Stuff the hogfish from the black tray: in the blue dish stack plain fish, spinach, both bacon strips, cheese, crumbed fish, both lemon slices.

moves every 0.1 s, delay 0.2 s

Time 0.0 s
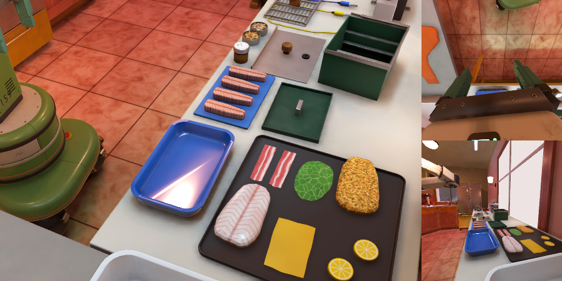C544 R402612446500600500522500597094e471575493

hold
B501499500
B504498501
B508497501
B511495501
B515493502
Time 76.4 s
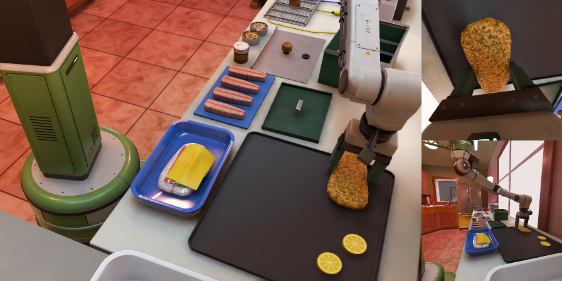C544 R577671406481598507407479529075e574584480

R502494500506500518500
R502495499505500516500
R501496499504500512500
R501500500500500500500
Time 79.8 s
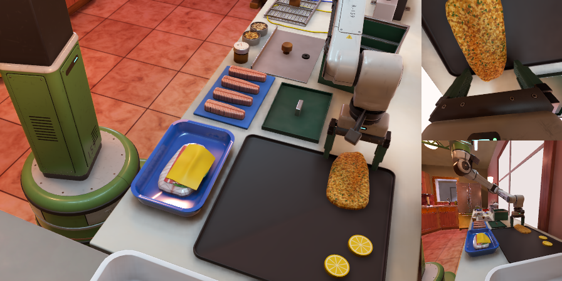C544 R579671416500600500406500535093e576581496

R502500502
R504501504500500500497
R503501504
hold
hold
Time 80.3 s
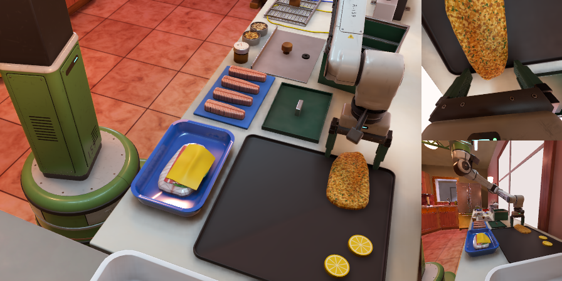C544 R581672417500600500406500535093e576581497

R500500500500500500497
hold
R500500500500500500497
hold
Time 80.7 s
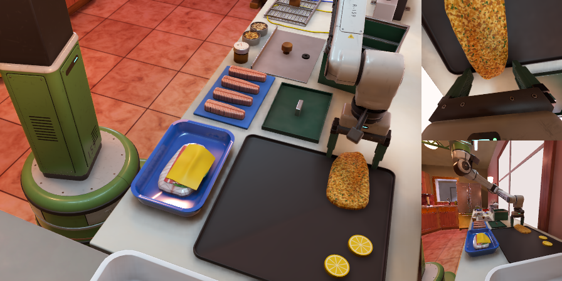C544 R581672417500600500406500535088e576581497

R500499500500500500497
hold
R500499500500500500497
hold
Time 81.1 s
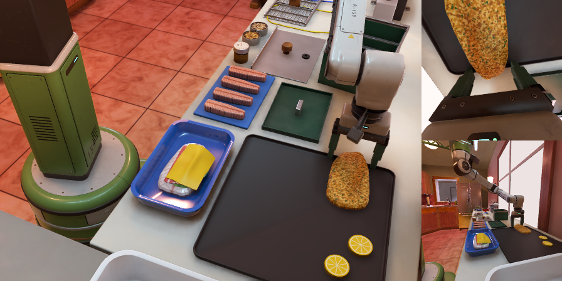C544 R581672417500600500406500535079e576581497

R500500500500500500497
hold
R499500500500500500497
hold
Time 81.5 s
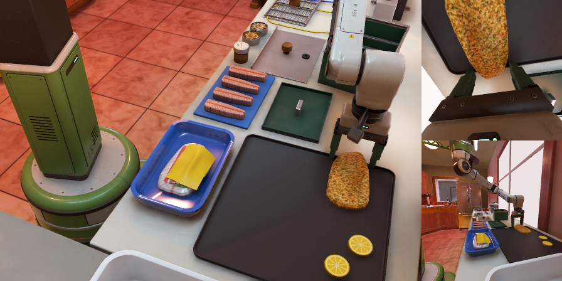C544 R581672417500600500406500535076e576581497

R500500500500500500497
hold
R500499500500500500497
hold
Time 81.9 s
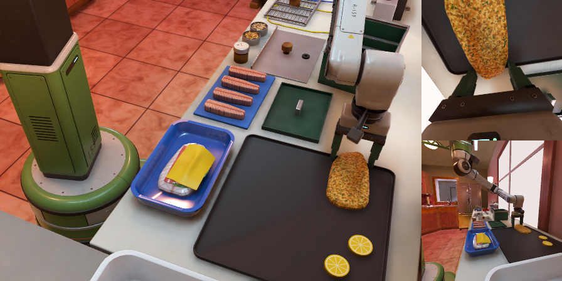C544 R581672417500600500406500535070e576581497

R500500500500500500497
hold
R499500500500500500497
hold
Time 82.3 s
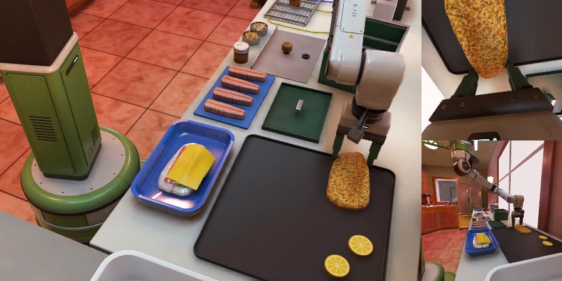C544 R581672417499600500406499535062e576581497

R500500500500500500497
hold
R500500500500500500497
hold
